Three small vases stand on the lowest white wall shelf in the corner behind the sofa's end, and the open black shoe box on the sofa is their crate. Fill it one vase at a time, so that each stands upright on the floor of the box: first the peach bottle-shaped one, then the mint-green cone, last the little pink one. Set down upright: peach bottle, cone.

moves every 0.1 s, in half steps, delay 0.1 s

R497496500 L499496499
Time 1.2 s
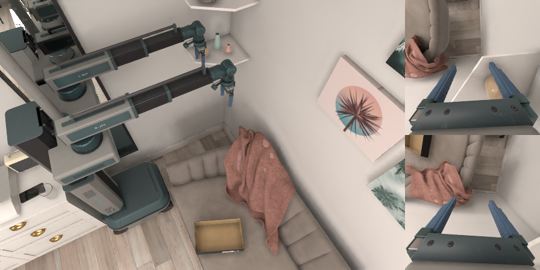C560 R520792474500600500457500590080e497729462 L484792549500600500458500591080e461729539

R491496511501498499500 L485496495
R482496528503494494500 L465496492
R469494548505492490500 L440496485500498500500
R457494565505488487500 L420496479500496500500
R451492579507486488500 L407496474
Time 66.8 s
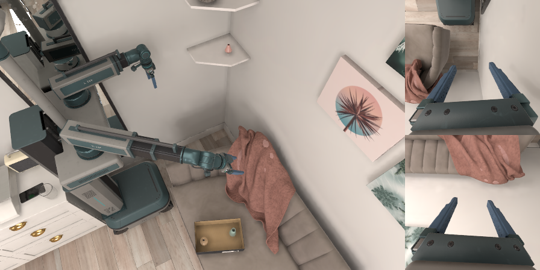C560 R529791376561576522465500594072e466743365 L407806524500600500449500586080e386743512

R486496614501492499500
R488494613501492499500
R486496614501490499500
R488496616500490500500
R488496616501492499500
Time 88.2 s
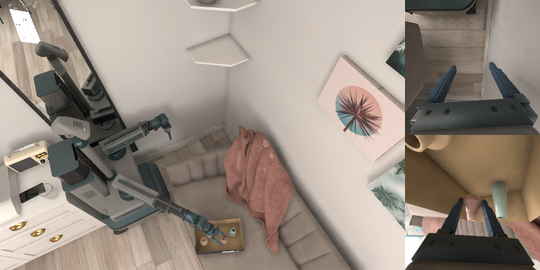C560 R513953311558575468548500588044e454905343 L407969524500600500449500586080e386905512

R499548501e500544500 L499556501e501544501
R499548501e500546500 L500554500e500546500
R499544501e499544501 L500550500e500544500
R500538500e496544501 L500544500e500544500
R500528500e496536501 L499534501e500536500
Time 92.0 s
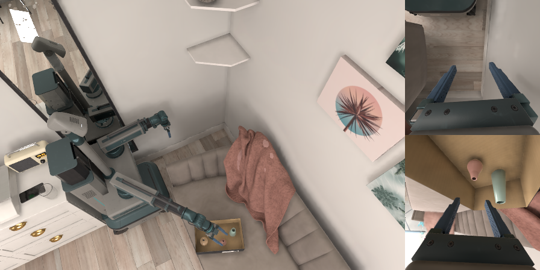C560 R513940311560573467548500588060e453894343 L407957524500600500449500586080e386894512

R497444500e499456501 L499440499e500456500
R499444499e500456500 L499440499e501456499
R499444499e500454500 L500440500e500454500
R500450500e503456500 L499444501e501456501
R499460501e507456496 L499454501e500456500
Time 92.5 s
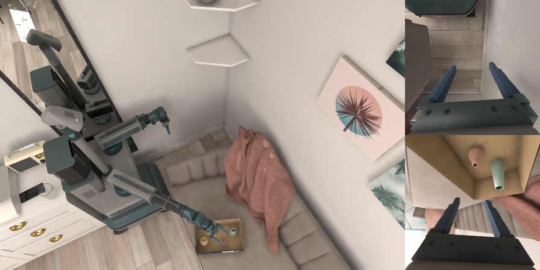C560 R513926311560573467548500588060e453879343 L407943524500600500449500586080e386879512

R499472501e506470497 L499468501e500470500
R500486500 L500486500
hold
hold
hold
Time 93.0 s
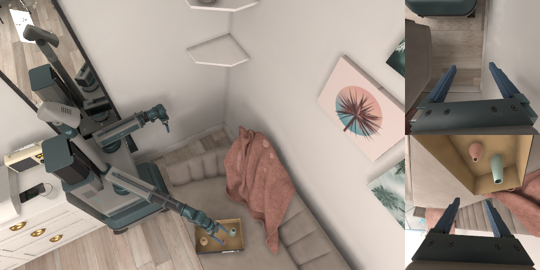C560 R513922311559574467548500588060e454876343 L407938524500600500449500586080e386876512

hold
hold
hold
hold
hold
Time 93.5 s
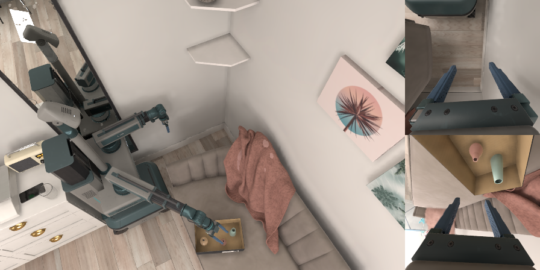C560 R513922311559574467548500588060e454876343 L407938524500600500449500586080e386876512

hold
hold
hold
hold
hold
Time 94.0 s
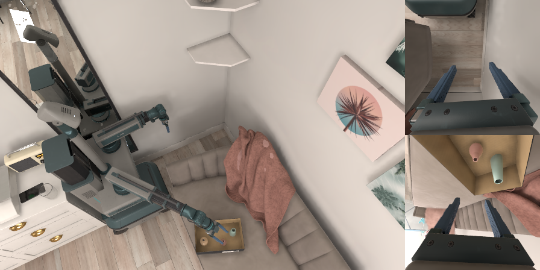C560 R513922311559574467548500588060e454876343 L407938524500600500449500586080e386876512

done
